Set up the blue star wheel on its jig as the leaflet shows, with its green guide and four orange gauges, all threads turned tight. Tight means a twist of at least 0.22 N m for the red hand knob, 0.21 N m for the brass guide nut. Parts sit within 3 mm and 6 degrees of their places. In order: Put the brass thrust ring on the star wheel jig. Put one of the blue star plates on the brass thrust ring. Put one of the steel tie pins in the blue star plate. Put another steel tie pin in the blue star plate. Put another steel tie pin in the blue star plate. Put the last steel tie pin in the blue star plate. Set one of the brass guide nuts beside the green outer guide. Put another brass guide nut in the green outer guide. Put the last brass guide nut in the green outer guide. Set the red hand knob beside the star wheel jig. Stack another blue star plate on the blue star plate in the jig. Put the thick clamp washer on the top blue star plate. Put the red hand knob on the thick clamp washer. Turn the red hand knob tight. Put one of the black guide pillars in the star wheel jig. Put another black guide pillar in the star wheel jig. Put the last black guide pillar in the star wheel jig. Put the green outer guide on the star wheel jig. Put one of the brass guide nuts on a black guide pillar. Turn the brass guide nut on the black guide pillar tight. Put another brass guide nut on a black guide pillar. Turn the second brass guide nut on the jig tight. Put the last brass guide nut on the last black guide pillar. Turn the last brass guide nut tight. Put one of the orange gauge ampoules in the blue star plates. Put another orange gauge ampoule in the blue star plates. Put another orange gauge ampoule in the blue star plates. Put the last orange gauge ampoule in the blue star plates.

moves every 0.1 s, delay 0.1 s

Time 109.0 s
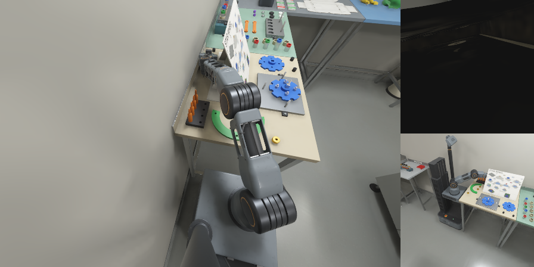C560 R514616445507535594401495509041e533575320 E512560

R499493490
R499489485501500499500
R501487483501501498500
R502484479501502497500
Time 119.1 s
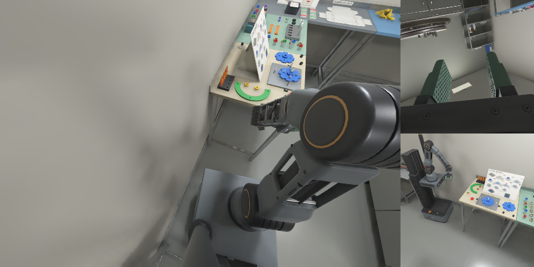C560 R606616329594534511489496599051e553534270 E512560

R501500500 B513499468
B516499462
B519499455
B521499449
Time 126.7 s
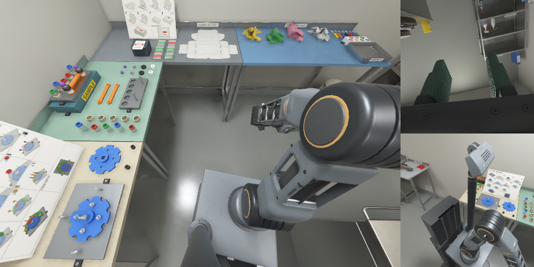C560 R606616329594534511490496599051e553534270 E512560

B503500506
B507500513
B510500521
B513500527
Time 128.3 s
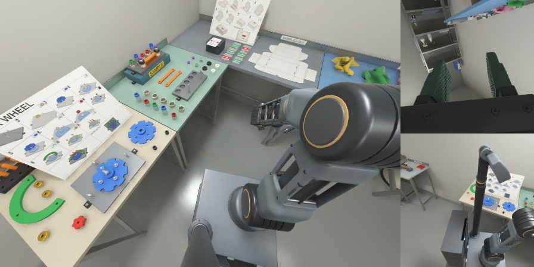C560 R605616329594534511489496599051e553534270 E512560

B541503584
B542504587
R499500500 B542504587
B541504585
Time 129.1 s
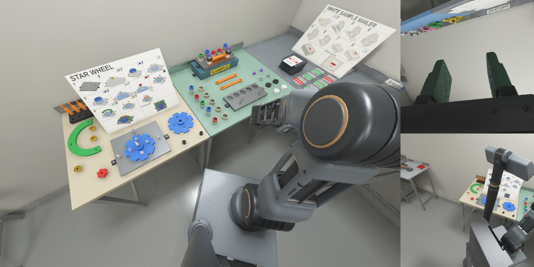C560 R605616329594534511490496599051e553534268 E512560

B536503575
B534503572
B532503566
B531503562
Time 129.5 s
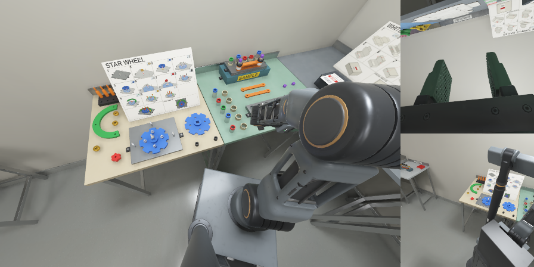C560 R605616329594534511490496599051e553534270 E512560

B528502556
B525502549
R501500499 B522502544
R501500500 B519502539
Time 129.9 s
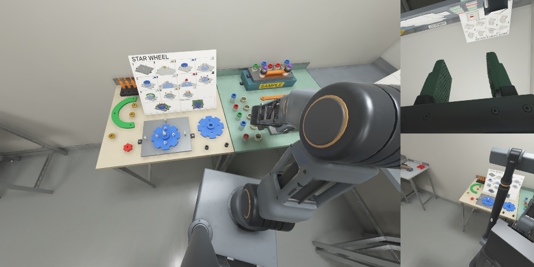C560 R605616329594534511490496599051e553534269 E512560

B517502532
B514501526
B510501518
B506501513
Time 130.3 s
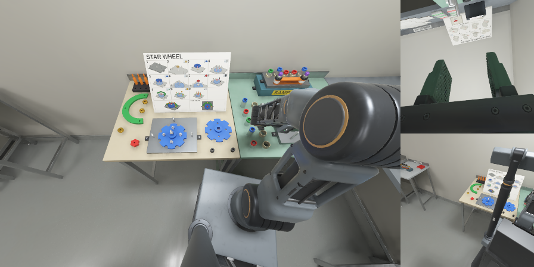C560 R606616329594534511490496599051e553534270 E512560

R501500499 B503501508
hold
hold
hold
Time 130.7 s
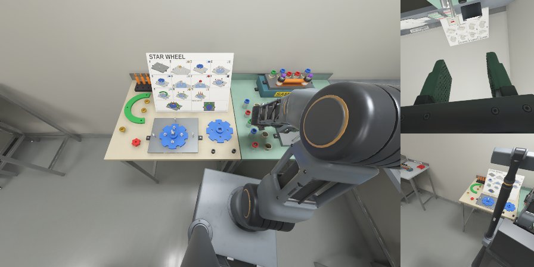C560 R606616329594534511490496599051e553534270 E512560

hold
hold
hold
hold
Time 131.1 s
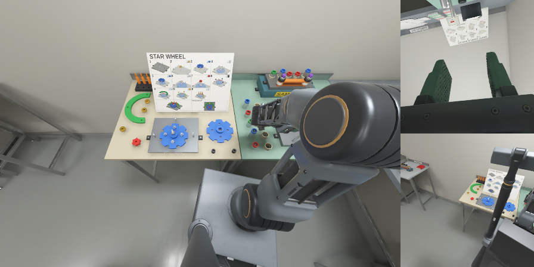C560 R606616329594534511489496599051e553534270 E512560

hold
R495503501499500503507 B500500500
R488507502498501506500
R478512504497501511500
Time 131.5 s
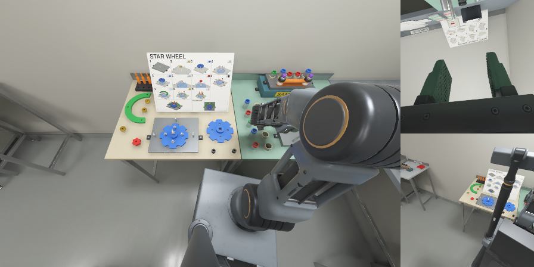C560 R604617329593536511490497599051e553534270 E512560

R469517506496501516500
R459521508496501521500
R453523510496501523500
R449524510496500525500
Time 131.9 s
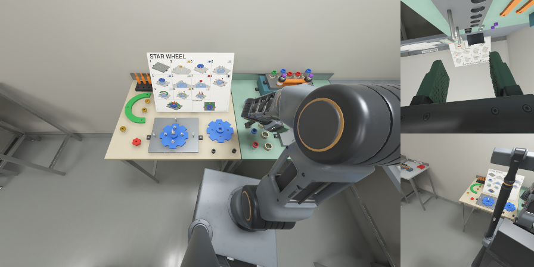C560 R590624331581558507492500600058e551534270 E512560

R448524510497500525500
R448524509498501525500
R449524510498501525500
R448524510499501526500
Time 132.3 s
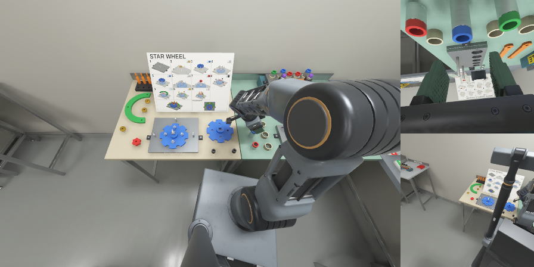C560 R565636336552585503493501600058e547535274 E512560

R448523510501502525500
R447522511501503525500
R447520511500503524500
R452518509499503521500
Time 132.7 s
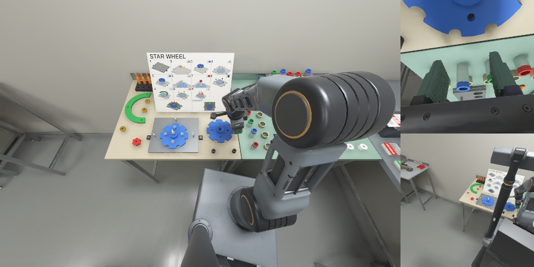C560 R546644340524597502496499600058e546536278 E512560

R460514507499503517500
R471510505499502513500
R482506503499501508500
R492503501500501504500
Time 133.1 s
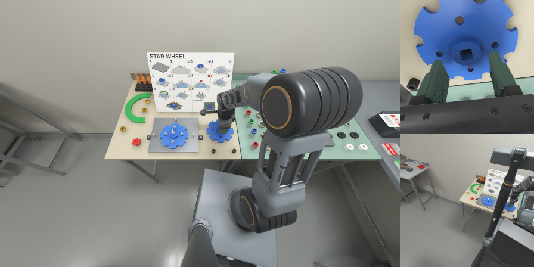C560 R530649342501600500499501600058e543539285 E512560

hold
hold
hold
hold
R500506499
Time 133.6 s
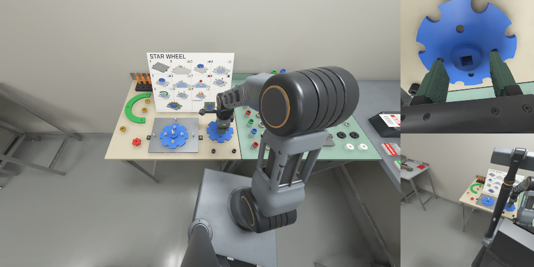C560 R530650343500600500500500600058e543539285 E512560

R500511499
R500514499
R500513500
R500508500
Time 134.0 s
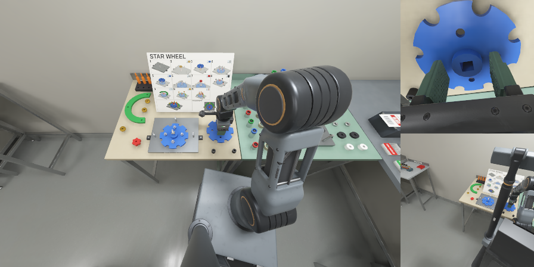C560 R530654342500600500500500600058e542541288 E512560

hold
hold
R501500500500500500460
R501500500499500500460
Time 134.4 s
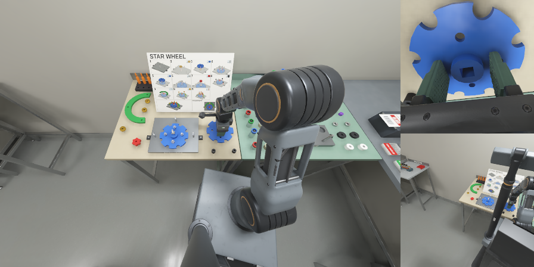C560 R530655342500600500500500600058e542541289 E512560

R500500499499500500460
R500500500500500500500
R500500500500500500460
R500500500500500500460
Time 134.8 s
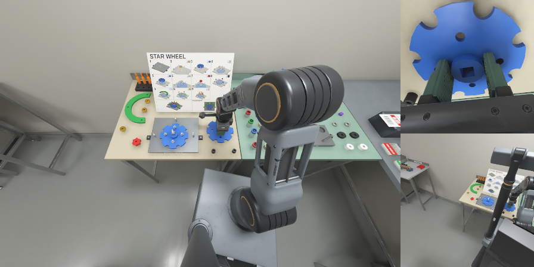C560 R530655342500600499500501600042e542541289 E512560

R500500500500500500490
R500500500500500500490
R500500500500500500490
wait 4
R499494500
R497487499
R487478498
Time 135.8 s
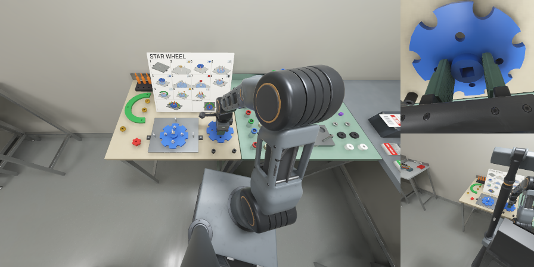C560 R529655342500600499500501600041e542541288 E512560

R475472496
R464471494
R457473492
R452477491
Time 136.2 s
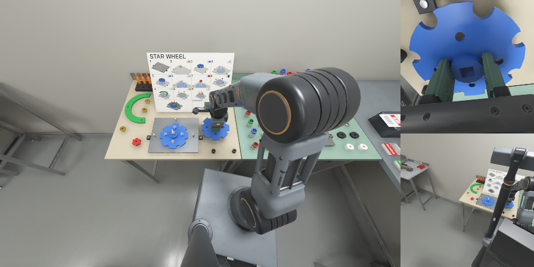C560 R518643340501600500500500600041e539537280 E512560

R450480491
R449483491
R450486491
R448488491
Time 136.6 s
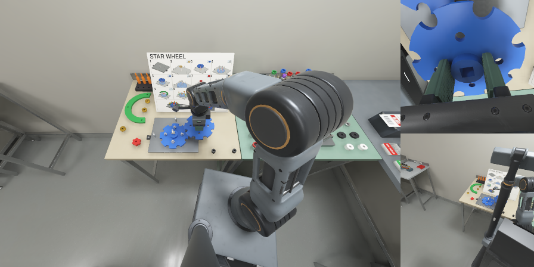C560 R499636337501600500500500600041e535537277 E512560

R448490491
R451494492
R457498493
R471503495
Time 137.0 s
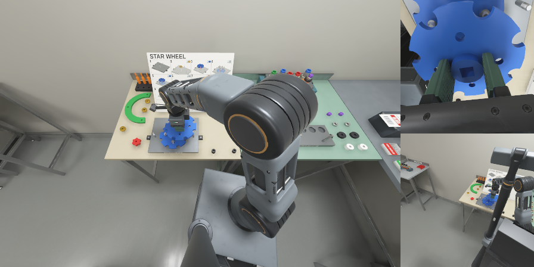C560 R476631332501600500500500600041e525541279 E512560

R485506497
R495505499
hold
R500500500
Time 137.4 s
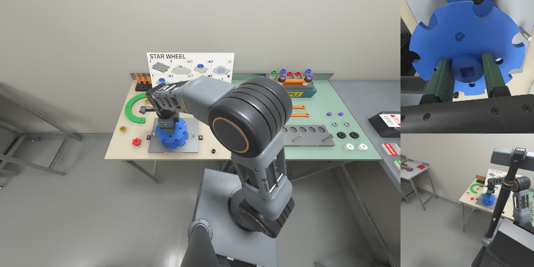C560 R469633331500600499500501600041e522542280 E512560

hold
R500500500
R501504500
R501508500
R501513501
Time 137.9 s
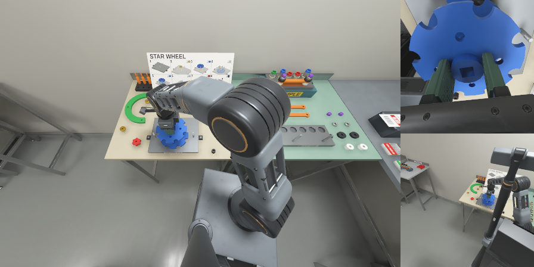C560 R469635331500600499500501600041e522542280 E512560

R500515501
R500516500
R500515500
R500513500
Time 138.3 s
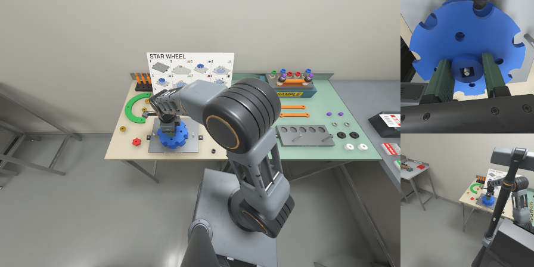C560 R470642331501600499500501600042e519545283 E512560

R500511500
R500506500
hold
hold
